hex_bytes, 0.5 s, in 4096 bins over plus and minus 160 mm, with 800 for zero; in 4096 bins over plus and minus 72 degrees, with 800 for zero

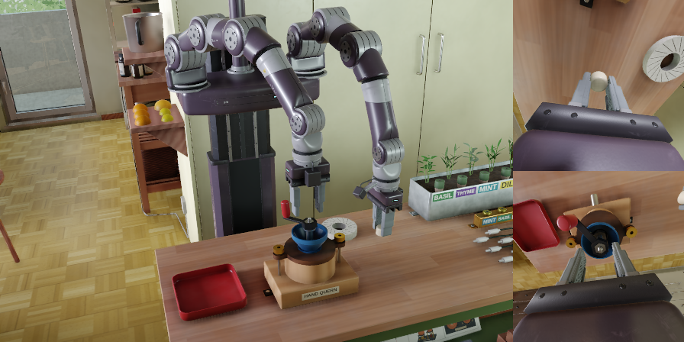R 95 584 1066, -1 100 0, 97 1 26, 50. L 306 712 1168, -1 100 1, -32 -1 95, 30. Base. Camera 807, -2 41 91, 100 5 0

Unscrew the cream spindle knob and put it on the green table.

7FB81086C8008008007914258B4AC7801803A42C57800800800
